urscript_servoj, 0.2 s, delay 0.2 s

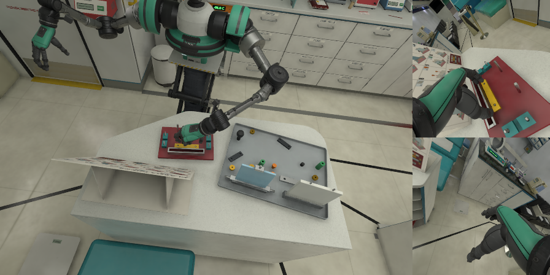R joints 4 59 41 110 60 -99 7, 399 -521 221, -1 0 -100, 98 -20 -1, 96, tips 15 -12 123, 21 106 124, 4 106 125, -13 107 122, -28 104 102. L joints 78 47 -75 84 108 -67 -49, 525 136 79, -5 -2 -100, -17 99 -1, 73, tips 15 -1 124, 24 -87 125, 6 -92 125, -10 -40 66, -21 -39 60. Torso joints 288. Base. Camera 1013 278 868, -55 -8 -83, -26 96 8
servoj([0.0749, 1.0329, 0.7170, 1.9268, 1.0488, -1.7219, 0.1225]) # right
rq_move(0) # right
set_thumb([0.015, -0.012, 0.123]) # right
set_index([0.021, 0.106, 0.124]) # right
set_middle([0.004, 0.106, 0.125]) # right
set_ring([-0.013, 0.107, 0.122]) # right
set_little([-0.028, 0.104, 0.102]) # right
servoj([1.3557, 0.8133, -1.3107, 1.4642, 1.8863, -1.1661, -0.8637]) # left
rq_move(60) # left
set_thumb([0.015, -0.001, 0.124]) # left
set_index([0.024, -0.087, 0.125]) # left
set_middle([0.006, -0.092, 0.125]) # left
set_ring([-0.010, -0.040, 0.066]) # left
set_little([-0.021, -0.039, 0.060]) # left
set_torso([0.288])
set_base([0.000, 0.000, 0.0000])

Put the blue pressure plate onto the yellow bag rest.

servoj([0.0750, 1.0331, 0.7162, 1.9261, 1.0486, -1.7213, 0.1225]) # right
servoj([1.4439, 0.9717, -1.2619, 1.5236, 1.8109, -1.1685, -0.5672]) # left
rq_move(147) # left
set_thumb([0.015, -0.020, 0.124]) # left
set_index([0.024, -0.075, 0.125]) # left
set_middle([0.007, -0.074, 0.125]) # left
set_ring([-0.010, -0.040, 0.067]) # left
set_base([0.000, 0.000, -0.0001])
